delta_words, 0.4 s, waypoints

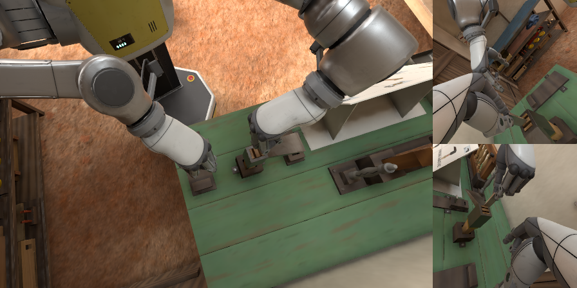R -73 458 93, -8 99 -15, 89 0 -46, 65, tips 10 -3 135, 23 101 138, 6 56 107, -11 44 71. L 83 434 124, -1 96 -28, 96 9 28, 0, tips 17 -42 134, 18 -57 136, 7 -49 68, -11 -47 60. Base. Camera 692, -4 96 27, 100 4 0

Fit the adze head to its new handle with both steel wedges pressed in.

R right 0 open 8t499492499i494511497m501491473r500500500 L right 0 open 1t503469485i507532482m500500500r500501500 B500500500
